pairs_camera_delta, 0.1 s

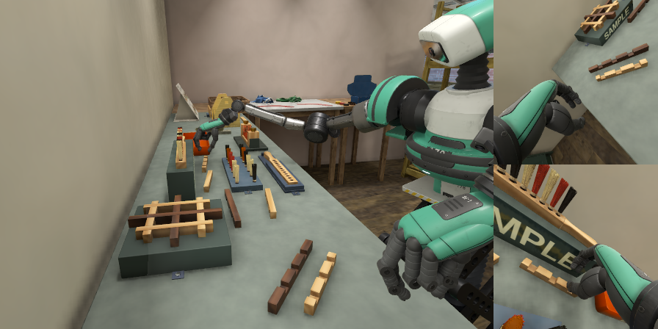R -175 -68 1254, -21 93 29, -97 -17 -14, 25, tips 15 27 125, 23 67 125, 6 67 125, -10 40 66, -22 39 60. L 217 153 377, 2 95 32, 99 3 -14, 27, tips 15 -26 124, 23 -68 126, 6 -67 125, -10 -40 66, -21 -39 60. Base. Camera 396, -1 -95 -31

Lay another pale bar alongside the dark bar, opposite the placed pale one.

R: position x=+0 y=+14 z=+7 rotation rx=-0.5 ry=+0.0 rz=+0.1 grip=+1 thumb thumb_x=+0 thumb_y=+0 thumb_z=+0 index index_x=+0 index_y=+0 index_z=+0 middle middle_x=+0 middle_y=+0 middle_z=+0 ring ring_x=+0 ring_y=+0 ring_z=+0 little little_x=+0 little_y=+0 little_z=+0 | L: grip=+1 thumb thumb_x=+0 thumb_y=+0 thumb_z=+0 index index_x=+0 index_y=+0 index_z=+0 middle middle_x=+0 middle_y=+0 middle_z=+0 ring ring_x=+0 ring_y=-1 ring_z=-1 little little_x=-1 little_y=+0 little_z=-1 | base forward=+0 left=+0 turn_left=+0.0
